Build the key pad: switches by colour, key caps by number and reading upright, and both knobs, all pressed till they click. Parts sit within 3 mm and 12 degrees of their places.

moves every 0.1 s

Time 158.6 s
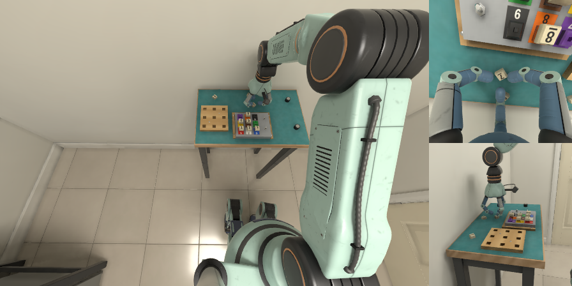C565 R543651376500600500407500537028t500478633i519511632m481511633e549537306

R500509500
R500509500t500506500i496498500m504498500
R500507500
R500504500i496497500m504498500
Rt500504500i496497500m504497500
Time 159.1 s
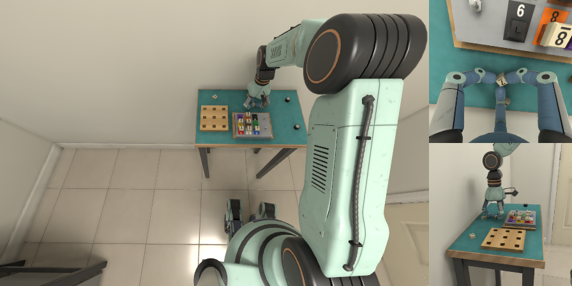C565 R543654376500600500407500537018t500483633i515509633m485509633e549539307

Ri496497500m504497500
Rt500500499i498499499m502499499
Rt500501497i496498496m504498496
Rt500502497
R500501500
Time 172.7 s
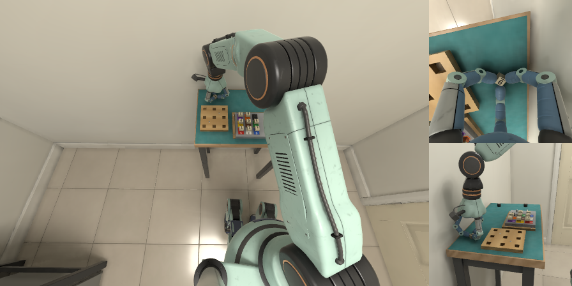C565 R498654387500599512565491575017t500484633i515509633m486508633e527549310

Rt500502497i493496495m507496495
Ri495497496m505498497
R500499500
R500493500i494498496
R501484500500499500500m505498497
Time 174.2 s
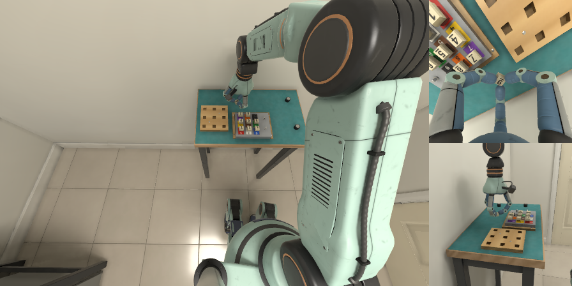C565 R523642368496600502452496587017t500484632i515508632m486508632e541530299

R531499478498457501500
R531499479498457502500
R530500479498457503500
R528500481498457503500
R521500486499458503500
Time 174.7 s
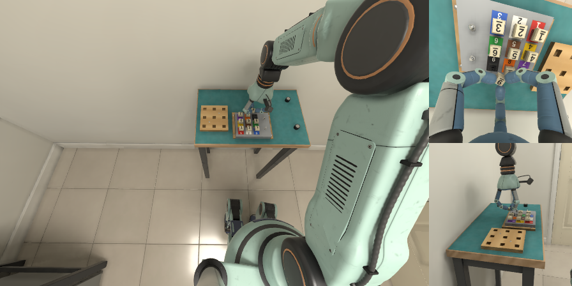C565 R539642357493600495404495527017t500484632i515508632m486508632e549525295

R513501491499461504500
R506504496499470503500
R502508499500482502500
R500507500500492500500
R500504500
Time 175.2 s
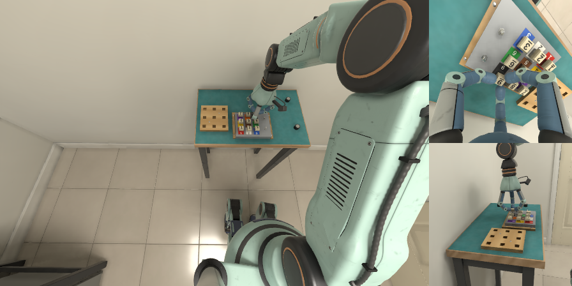C565 R542644356492599491401491489017t500484632i515508632m486508632e551526296

R499502500
hold
hold
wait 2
R500500501501503500500i491496494m507498496
R500500501501505500500
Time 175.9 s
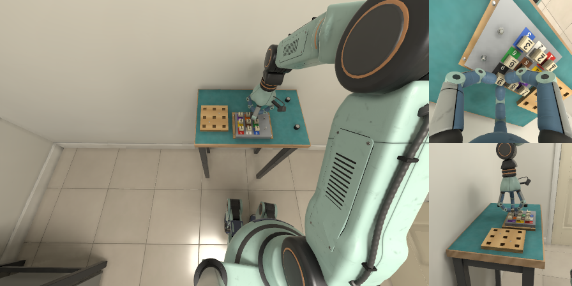C565 R541645356492599492401492491017t500484632i515508632m486508632e550526296

R501501500500504499500
R501501500500503499500
R500502500
R500503500
R500505500
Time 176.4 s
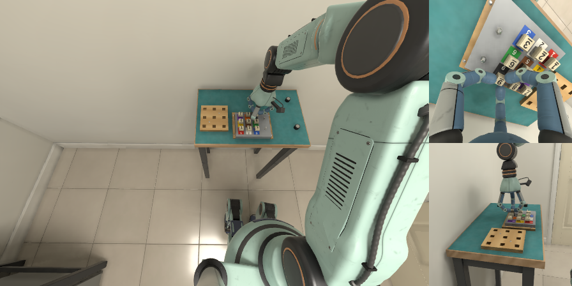C565 R542645356493599492400492495017t500484632i515508632m486508632e550527296

R500507500
R500507500
R500509500
hold
Rt500503499i492496496m507495496
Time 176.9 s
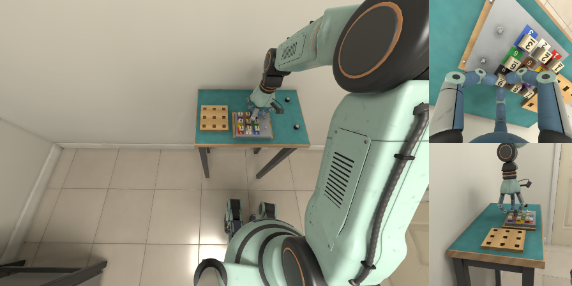C565 R542647356493599493400492495017t500484630i516509632m486509631e550527297

R499507500
hold
Rt500502500i494497497m505497498
R500503500t500501500i498499499m502499499
R500499500t500499500i501501500m499501500
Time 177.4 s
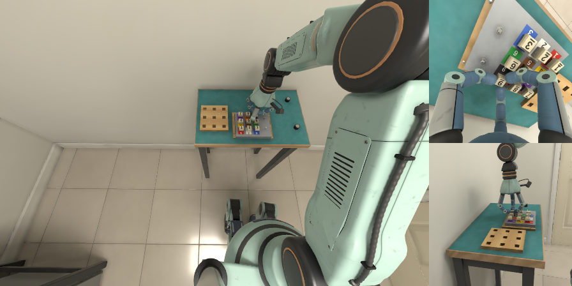C565 R542647356493599493400492495017t500484630i516509632m486508631e550527297

R500498500t500497500i503502500m497502500
R499497500t500497500
R499493500m497502500
R501488501t500497501m497501501
R506491504t500497502
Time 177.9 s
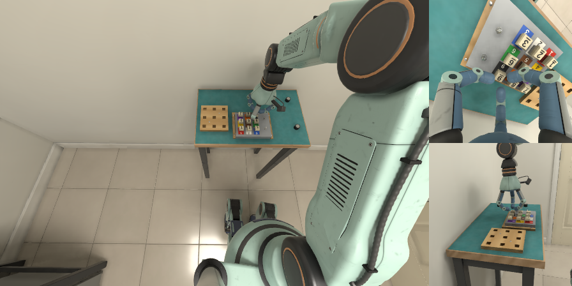C565 R542644356493599492400492495024t500481630i518510632m483511631e550526295

R513497508501500500500t500496502i502502501m497501501
R526500515502500499500m497501501
R537500521502500498500
R543500525502501498500t500499500
R544500527502501498500i501500500
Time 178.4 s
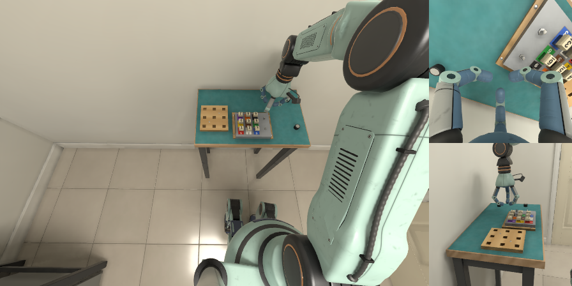C565 R559643367495600495400495496031t500477632i520512633m479512633e556530299

R544501527502500497500
R544502526503500497500
R544505525503500497500
R541510524
R530513518502500498500
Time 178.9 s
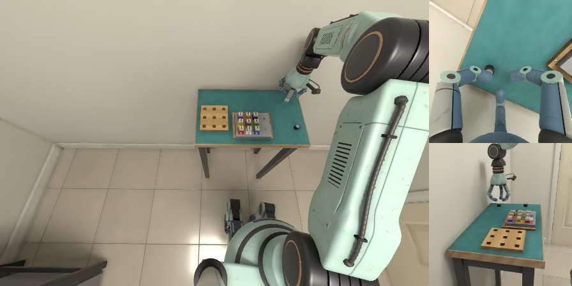C565 R582646381499600498400498495031t500476632i521512633m479512633e566541307

R518514511
R508510505
R502506502
hold
hold
hold
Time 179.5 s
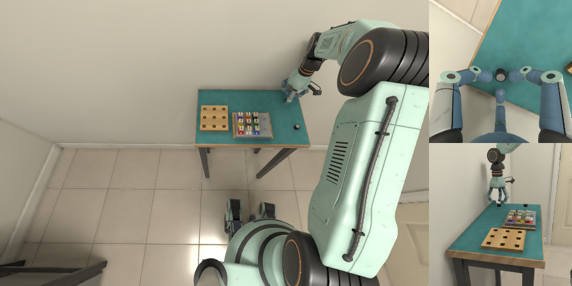C565 R585649383500600500400500495031t500476632i521512633m479512633e568546309

hold
hold
R499504500
R499507500
R499509500
R500508500t500505500i495497500m505498500
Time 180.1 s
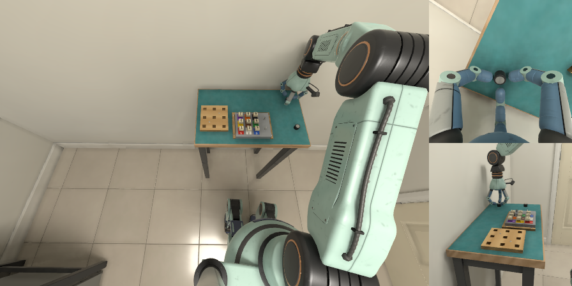C565 R584652383500600500400500495031t500476632i521512633m479512633e568547310

R500507500
R500504500m505498500
Rt500503501i495497500m504497500
Rt500503501i495497500m504497500
Rt500503500i495497500m504497500
